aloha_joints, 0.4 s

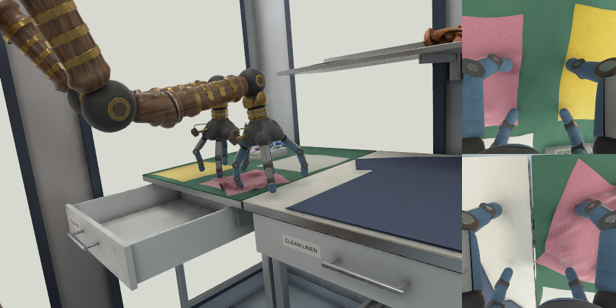R joints -29 20 29 81 -14 -94 -45, 695 -185 829, 8 -8 -99, 71 70 0, 170, tips 0 -95 179, 95 0 179, 0 95 179, -95 0 179. L joints -17 28 1 67 -6 -96 -30, 721 85 832, 0 10 -99, -71 70 7, 129, tips 0 75 179, 74 0 179, 0 -74 179, -74 0 179. Torso joints 519. Base. Camera 1 -883 1083, 61 77 -17, 77 -63 -11
[-0.294, 0.490, 0.017, 1.167, -0.110, -1.678, -0.517, 0.66, 0.000, 0.075, 0.179, 0.074, 0.000, 0.179, 0.000, -0.074, 0.179, -0.074, 0.000, 0.179, -0.504, 0.348, 0.502, 1.421, -0.250, -1.639, -0.790, 0.87, 0.000, -0.095, 0.179, 0.095, 0.000, 0.179, 0.000, 0.095, 0.179, -0.095, 0.000, 0.179, 0.519, 0.000, 0.000, 0.000]

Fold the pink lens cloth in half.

[-0.294, 0.490, 0.017, 1.167, -0.110, -1.678, -0.517, 0.66, 0.000, 0.075, 0.179, 0.075, 0.000, 0.179, 0.000, -0.075, 0.179, -0.075, 0.000, 0.179, -0.501, 0.342, 0.501, 1.427, -0.253, -1.634, -0.795, 0.87, 0.000, -0.095, 0.179, 0.092, -0.001, 0.179, 0.000, 0.094, 0.179, -0.095, 0.000, 0.179, 0.519, 0.000, 0.000, 0.000]
